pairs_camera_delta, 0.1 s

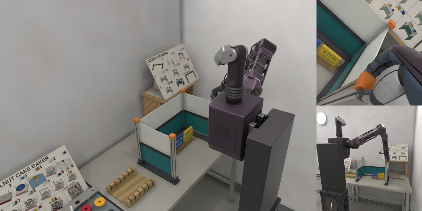R 364 -28 1671, 7 87 49, -75 -28 60, 24, tips 12 21 105, 17 58 105, 3 59 105, -10 52 102, -23 53 92. Base. Camera 1157, -7 -87 -50

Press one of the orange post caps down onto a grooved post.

position x=+0 y=-1 z=+2 rotation rx=+0.0 ry=+0.0 rz=+0.0 grip=-14 thumb thumb_x=+1 thumb_y=+15 thumb_z=-4 index index_x=+0 index_y=-11 index_z=-3 middle middle_x=+0 middle_y=-4 middle_z=-1 ring ring_x=+0 ring_y=+1 ring_z=+0 little little_x=+0 little_y=+1 little_z=+0 | base forward=+0 left=+0 turn_left=+0.0
